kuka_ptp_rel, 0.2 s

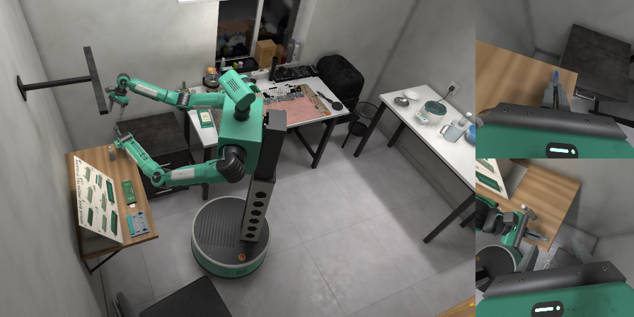R joints 58 20 -21 62 -125 95 -48, 798 -249 1012, 24 44 -87, 89 -46 1, 70. L joints 56 -5 -61 48 51 -51 -10, 753 -162 835, 36 -49 -79, -80 -59 1, 6. Torso joints 683. Base. Camera 95 1255 2459, -3 -66 -75, -99 -8 11

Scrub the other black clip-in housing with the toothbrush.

R: PTP_REL {A1 0.00, A2 0.01, A3 0.01, A4 -0.05, A5 0.02, A6 -0.01, A7 -0.05}
L: PTP_REL {A1 -0.29, A2 -0.44, A3 0.06, A4 -1.34, A5 0.16, A6 0.87, A7 -0.90}
L: GRIP(0.2)
